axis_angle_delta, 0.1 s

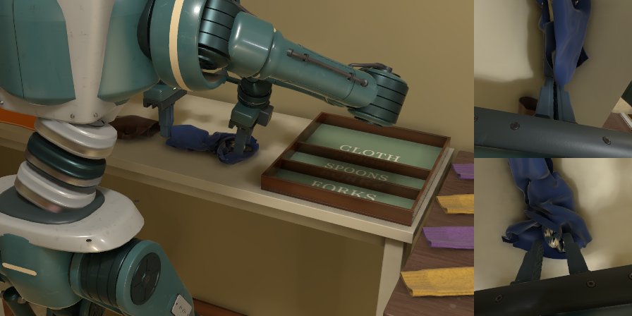R 400 -148 31, 18 24 -95, 98 -1 18, 30. L 399 34 26, -1 0 -100, -100 6 1, 3. Base. Camera -886 -650 719, 82 33 -46, 38 -93 1

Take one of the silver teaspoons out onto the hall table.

right position: 0.1 0.4 -0.4
left position: 0.0 0.0 0.0; gripper: 0.4
base: 0.0 0.0 0.0
